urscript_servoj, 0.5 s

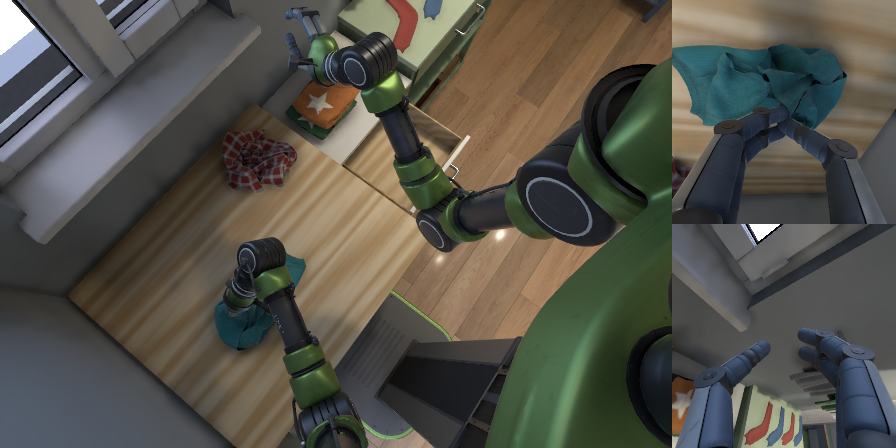R joints 14 7 124 12 -88 20, 643 -347 1219, 94 -30 -17, 3 -41 91, 30, tips 0 -24 146, 12 23 147, -12 23 147. L joints -28 -1 94 -43 -110 -67, 427 137 885, 8 9 -99, -5 99 9, 0, tips 0 3 141, 12 -4 144, -12 -4 144. Torso joints 754. Base. Camera 210 106 1918, 15 -24 -96, -79 -61 3
servoj([0.2440, 0.1138, 2.1680, 0.2039, -1.5294, 0.3456]) # right
rq_move(194) # right
set_thumb([0.000, -0.024, 0.146]) # right
set_index([0.012, 0.023, 0.147]) # right
set_middle([-0.012, 0.023, 0.147]) # right
servoj([-0.4846, -0.0186, 1.6433, -0.7521, -1.9202, -1.1722]) # left
rq_move(255) # left
set_thumb([0.000, 0.003, 0.141]) # left
set_index([0.012, -0.004, 0.144]) # left
set_middle([-0.012, -0.004, 0.144]) # left
set_torso([0.754])
set_base([0.000, 0.000, 0.0000])

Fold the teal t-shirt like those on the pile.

servoj([0.2431, 0.1158, 2.1699, 0.2025, -1.5341, 0.3446]) # right
rq_move(195) # right
set_index([0.012, 0.024, 0.146]) # right
servoj([-0.4856, -0.0236, 1.6503, -0.7547, -1.9171, -1.1681]) # left
set_thumb([0.000, -0.011, 0.133]) # left
set_index([0.012, 0.009, 0.138]) # left
set_middle([-0.012, 0.010, 0.137]) # left
set_base([0.000, 0.000, -0.0001])
